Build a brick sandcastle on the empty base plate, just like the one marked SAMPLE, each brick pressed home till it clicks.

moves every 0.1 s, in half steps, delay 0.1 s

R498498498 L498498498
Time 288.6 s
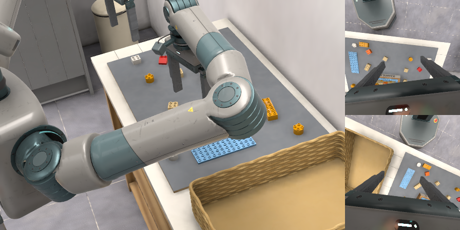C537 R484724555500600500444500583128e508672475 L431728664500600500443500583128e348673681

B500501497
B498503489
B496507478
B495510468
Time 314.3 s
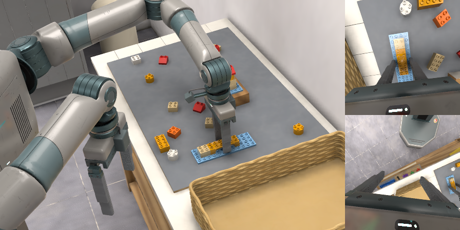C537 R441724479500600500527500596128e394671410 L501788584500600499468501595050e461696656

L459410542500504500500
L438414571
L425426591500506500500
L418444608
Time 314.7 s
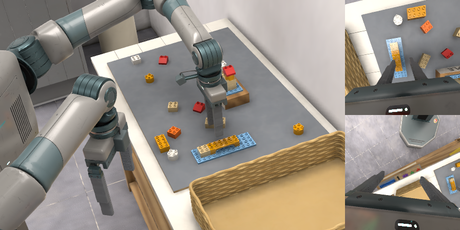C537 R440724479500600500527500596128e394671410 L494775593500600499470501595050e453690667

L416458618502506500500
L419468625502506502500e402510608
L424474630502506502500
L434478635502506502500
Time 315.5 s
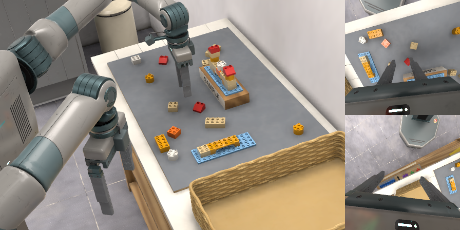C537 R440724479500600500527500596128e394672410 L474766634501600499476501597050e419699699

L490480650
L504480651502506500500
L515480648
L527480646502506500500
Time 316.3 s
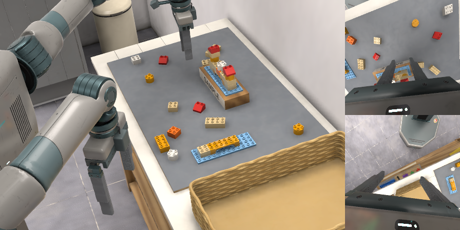C537 R440724479500600500527500596128e394672410 L481762680500600499482501598050e401707708

L567538622504506499500
L562564605504506499500
L553586586504506499500
L539596559
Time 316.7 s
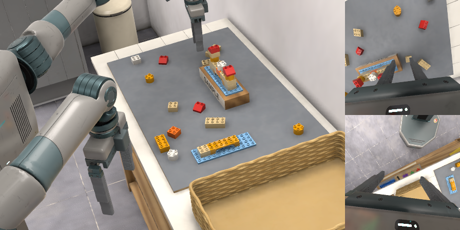C537 R441724479500600500527500596128e394672410 L491770697499600499485501599050e406706706

Re504502503 L526594537502504498500e528496488
L513578518
L507556507
L501532504
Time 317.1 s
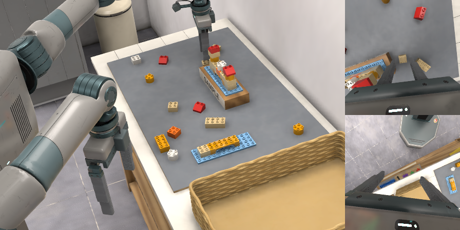C537 R441724479500600500527500596128e394672410 L494784702499600499486500599050e410706704

hold
L498504500
hold
hold
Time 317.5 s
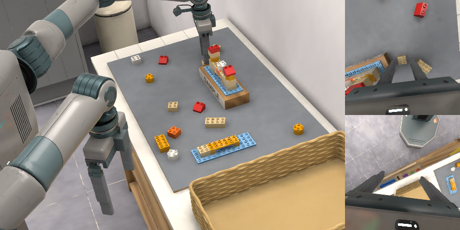C537 R440724479500600500527500596128e394672410 L494786702500600500486500599050e410706704

hold
hold
L498496498
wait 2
L499504496
L499514496500498498500
L499524496
L498528498
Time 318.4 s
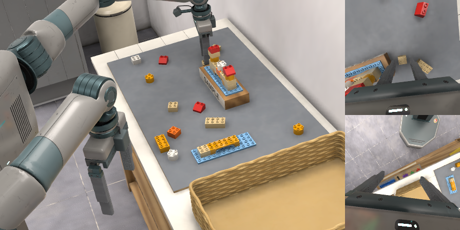C537 R440724479500600500527500596128e394672410 L494787701500600500486500599050e410706704

L496526499
L496520499
L498512500
hold
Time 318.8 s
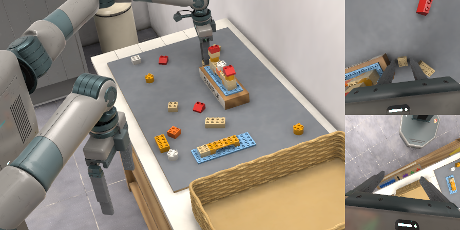C537 R441724479500600500527500596128e394672410 L494791701500600500486500599050e410707704

hold
L498498498500500500460
L498496498500500500460
L498496498500500500461
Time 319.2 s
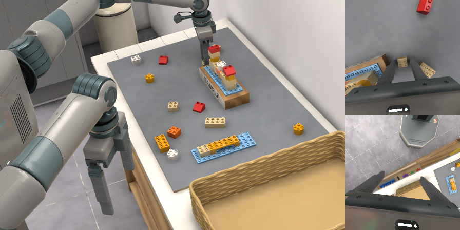C537 R441724479500600500527500596128e394672410 L494792701500600500486500599030e410707704

hold
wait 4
L496474499
L493448495
L481414479500498500500
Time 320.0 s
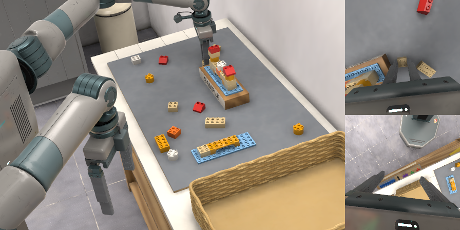C537 R441724479500600500527500596128e394672410 L494791701500600500486500599030e410707704

L466396458500496500500
L447398429
L432414408500494502500
L425438389
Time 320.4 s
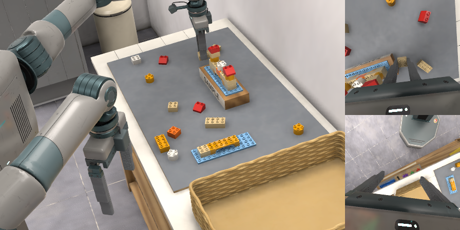C537 R440724479500600500527500596128e394672410 L489776694501600500484500599030e403708707

L423456376500494502500
L426472367
L431482361500494502500
L442488355
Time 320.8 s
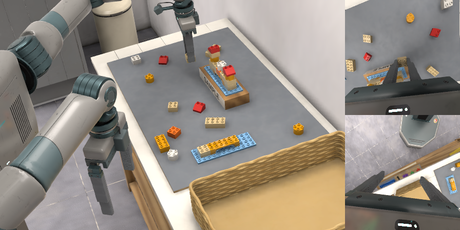C537 R440724479500600500527500596128e394672410 L478769676501600501481499598030e399709708

L453492351498494502500
L468494345
L482494345498494502500e581458464
L501494344e603442450
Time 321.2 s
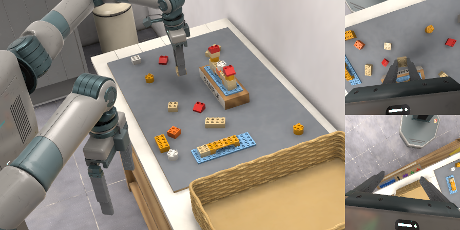C537 R440724479500600500527500596128e394672410 L472768653501600501478499598030e407705705

L519492347498494502500
L538492352
L554492357498494500500
L570494365
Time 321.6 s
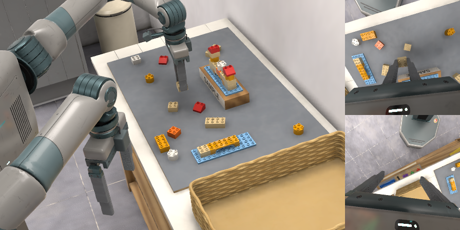C537 R441724479500600500527500596128e394672410 L475767630500600501476499597030e426695695

L584494372498494500500
L596494382
L605496387498494498500e606468383
L612504397e598480382
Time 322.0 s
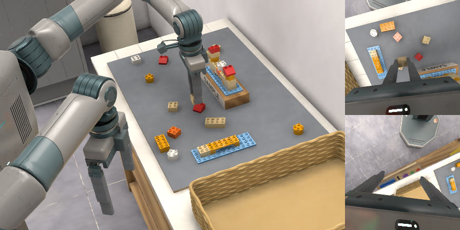C537 R441724479500600500527500596128e394672410 L488767610499600500473499596030e444689678

L617514405500494498500e590488381
L615532417e581506385
L607548430500494498500e572520392
L588566447e557534412
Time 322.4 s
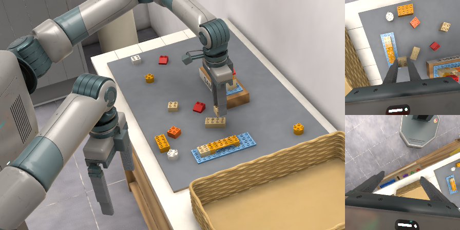C537 R440724479500600500527500596128e394672410 L506769596499600500470499595030e457688660

L563576464499496496500e540542438
L538578480e527540460
L519572493
L509558497
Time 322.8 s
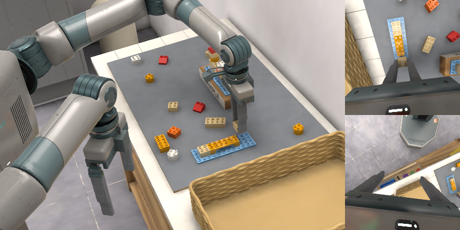C537 R441724479500600500527500596128e394672410 L516781589500600500468500595030e462694652

L502544500
L498526500
hold
hold
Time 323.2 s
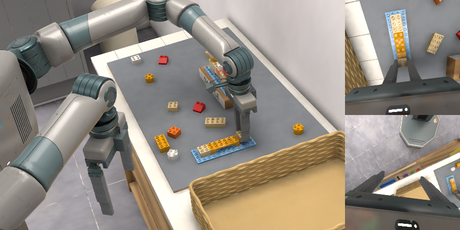C537 R440724479500600500527500596128e394672410 L517788589500600500468500595030e463697651

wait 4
L498498502
hold
hold
L496500499
L494500499
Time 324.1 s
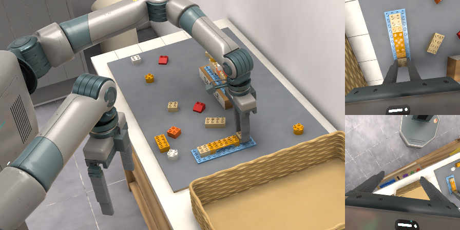C537 R440724479500600500527500596128e394672410 L517789590500600500468500595030e463697652

L494502499
L496502499
L498504500
L498504500
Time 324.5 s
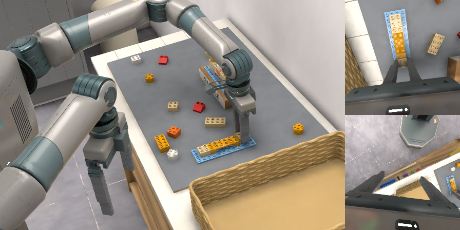C537 R440724479500600500527500596128e394672410 L517789590500600500468500595030e463697652

L498508500
L498512500
L498518500
L498524500
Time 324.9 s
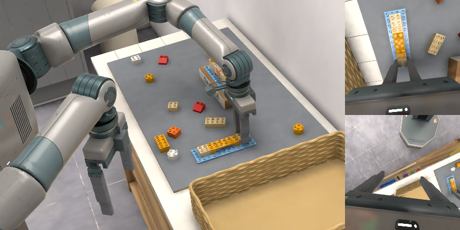C537 R440724479500600500527500596128e394672410 L517790589501600500468500595030e463698652

L498524500
L498520502500500502500
hold
hold
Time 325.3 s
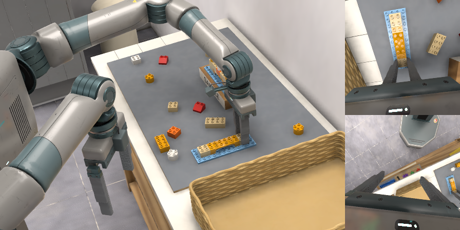C537 R440724479500600500527500596128e394672410 L517791589500600500468500595030e463699651

hold
L498512502
L498504502
L498498502
L498494500
L498492500
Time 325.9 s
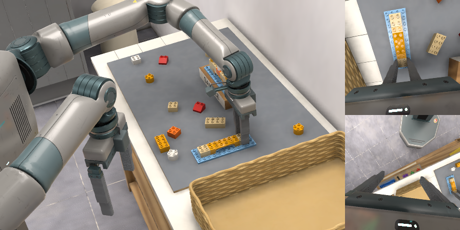C537 R441724479500600500527500596128e394672410 L517791589500600500468500595030e463699651

hold
hold
hold
hold
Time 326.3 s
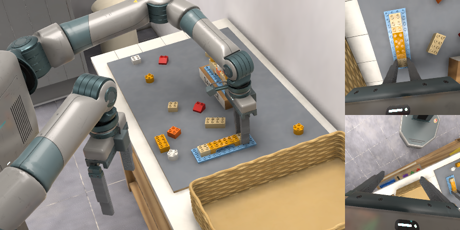C537 R440724479500600500527500596128e394672410 L517790589500600500468500595030e463698651

hold
L498502502
L496504501500500500520
hold
L498502500
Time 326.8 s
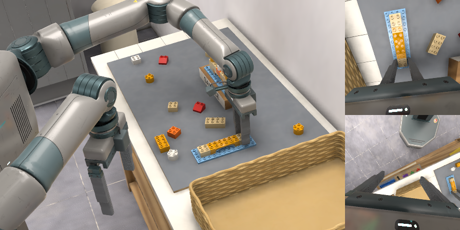C537 R440724479500600500527500596128e394672410 L516790590500600500468500595050e463699652

hold
hold
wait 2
L498474500
L499450504e498472498
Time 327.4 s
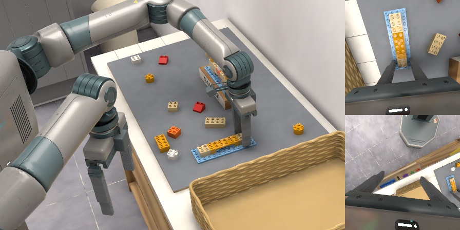C537 R440724479500600500527500596128e394672410 L517791590500600500468500595050e463699652

L512426526500494500500e490464511
L526420553500490500500
L541430586500484500500
L551448610500484500500
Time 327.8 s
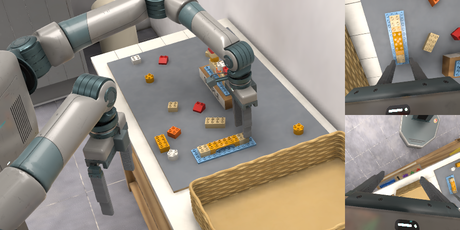C537 R440724479500600500527500596128e394672410 L519781594500600500465500594050e461693655

L554470628502482500500
L553484636502482500500e483508532
L548494643502482498500e483506532
L542500644500482498500
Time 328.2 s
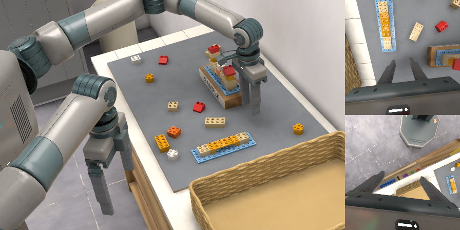C537 R441724479500600500527500596128e394672410 L528776613499600500456500590050e458694661

L533504649500482498500
L524506650500482498500
L516506652502482498500
L508506651502482498500e481512531
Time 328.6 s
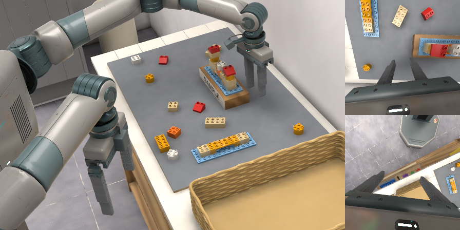C537 R440724479500600500527500596128e394672410 L533777636500600499448500585050e454697668

L498504650502482500500
L488504650502480500500
L478504648502480500500
L468506649502480498500
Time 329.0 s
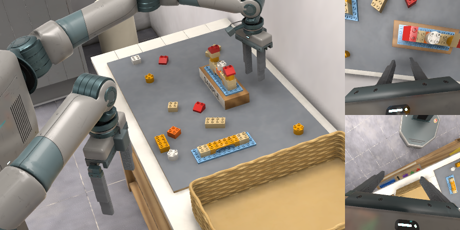C537 R441724479500600500527500596128e394672410 L533778660499600500440500580050e449698674

L458506645500482498500
L448506644500482498500
L441506640500482500500e452510549
L433506637502482500500e450506549
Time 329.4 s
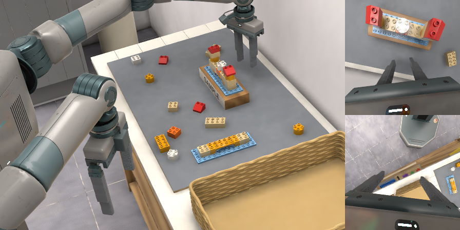C537 R440724479500600500527500596128e394672410 L528779683500600500432500573050e441701683

L426506632502482500500
L420506629502482500500
L415508622502482500500
L415510614500482500500
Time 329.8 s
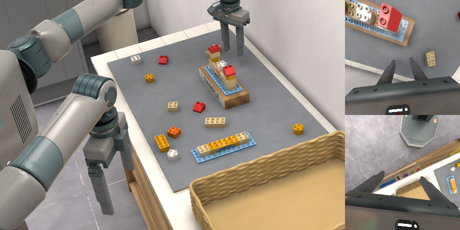C537 R440724479500600500527500596128e394672410 L517781704500600500425500566050e432702691

L419512598500484500500
L428514582500488500500
L446518558502492500500
L464518537
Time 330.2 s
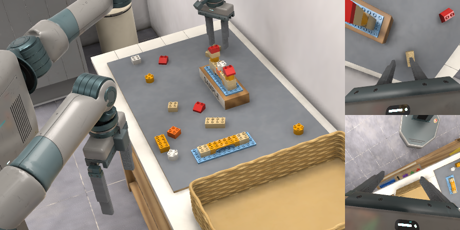C537 R440724479500600500527500596128e394672410 L505783720500600500420500560050e422705698

L479514519
hold
hold
hold
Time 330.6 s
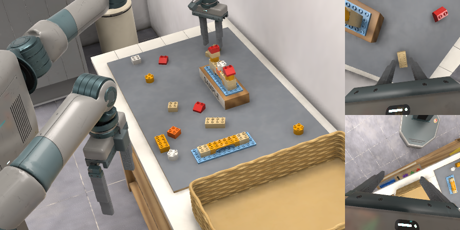C537 R441724479500600500527500596128e394672410 L501786723500600501419499559050e420706699

hold
hold
hold
L498496498
L499496496
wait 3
